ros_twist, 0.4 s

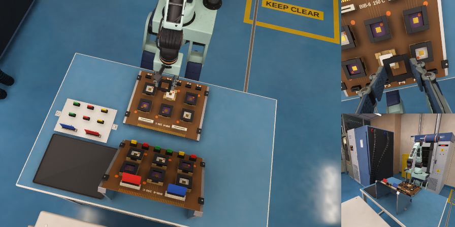R 377 21 957, 1 -1 -100, 3 -100 1, 51. Base. Camera 925 97 1918, -40 -2 -91, -22 97 7

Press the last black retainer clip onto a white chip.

twist: {linear: {x: 0.010, y: 0.051, z: -0.063}, angular: {x: 0.00, y: -0.02, z: -0.07}}
gripper: {position: 0.042}
cmd_vel: {linear: {x: 0.000, y: 0.000}, angular: {z: 0.000}}
